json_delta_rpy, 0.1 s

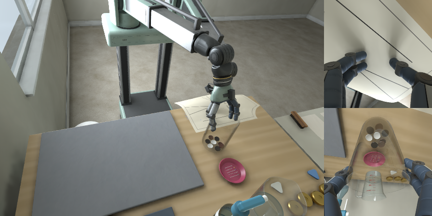R 800 44 162, 43 12 -90, -27 96 0, 91, tips 0 -55 146, 12 53 147, -12 53 147. L 629 129 17, 1 0 -100, 59 -81 0, 42, tips 0 30 145, 12 -29 147, -12 -28 147. Camera 1142 -363 679, -64 28 -72, 31 95 9

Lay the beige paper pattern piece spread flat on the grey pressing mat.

{"right": {"position": {"x": 1.0, "y": 1.1, "z": -4.3}, "grip": 0.60}, "left": {"position": {"x": -0.5, "y": 0.3, "z": 0.0}, "rotation": {"roll": -0.1, "pitch": -0.2, "yaw": 1.1}, "grip": 0.34}}
